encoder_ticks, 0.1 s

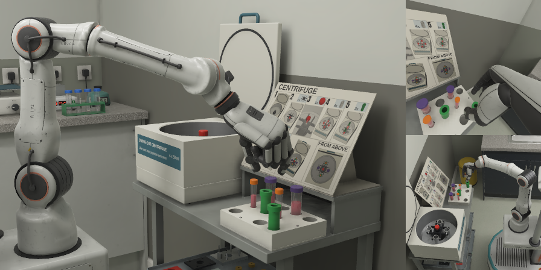R joints 42 -5 113 3 37 6, 530 -324 197, 31 21 -93, 52 -85 -1, 25, tips 21 34 176, 22 99 178, 9 61 105, -14 57 93, -30 55 85. Torso joints 345. Base. Camera -341 -1316 531, 55 81 -19, 83 -56 0
2525,1986,3334,2083,2471,2119,25,21,34,176,22,99,178,9,61,105,-14,57,93,-30,55,85,345,0,0,2048

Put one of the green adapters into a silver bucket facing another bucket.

2573,2020,3337,2165,2436,2031,25,21,34,176,21,99,178,9,62,105,-14,57,93,-30,55,85,344,0,0,2048
